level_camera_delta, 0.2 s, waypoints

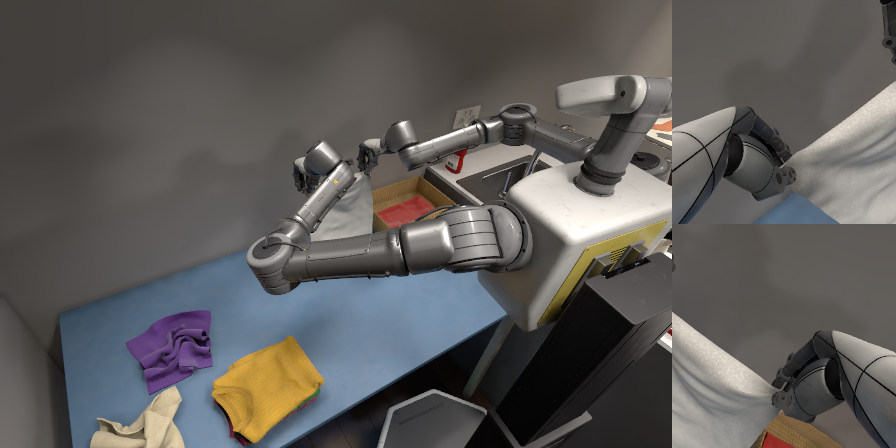R 143 748 1144, -5 99 9, -54 -10 84, 2, tips 18 44 133, 25 62 136, 7 62 135, -11 56 132. L -47 748 1028, -5 99 9, 44 10 -89, 3, tips 18 -45 132, 24 -63 135, 6 -64 135, -11 -59 132. Base. Camera 1081, 4 66 75, 100 -5 0

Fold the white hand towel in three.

R493470518501500501498t502523490i497484494m500492497r500500500 L493470519501500501497t502480491i498514495m500508497r500500500 B500500500
